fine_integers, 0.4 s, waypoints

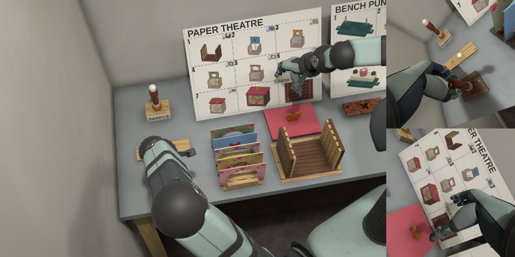R 530 -182 954, 0 0 -100, 100 0 0, 81, tips 13 -10 103, 18 89 104, 3 90 105, -11 90 102. L 517 257 900, -18 2 -98, -97 16 18, 21, tips 13 -21 105, 20 -54 106, 5 -55 106, -9 -36 47. Base. Camera -28 397 1856, 52 -24 -82, -51 -86 -8
52961,-18208,95432,-22201,-22205,23,8060,1253,-1034,10329,1776,8898,10427,330,8962,10528,-1055,8990,10218,51714,25675,90035,19472,-22971,-2018,2074,1342,-2085,10464,1958,-5387,10552,482,-5451,10558,-851,-3551,4703,0,0,0

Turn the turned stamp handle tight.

52943,-18274,95432,-22204,-22211,16,8060,1251,-1033,10330,1776,8897,10428,329,8961,10529,-1056,8988,10219,51725,25571,90063,7207,-29967,-2622,679,1471,-3775,9971,1895,-4608,10352,496,-4695,10265,-848,-3514,4775,18,-37,1
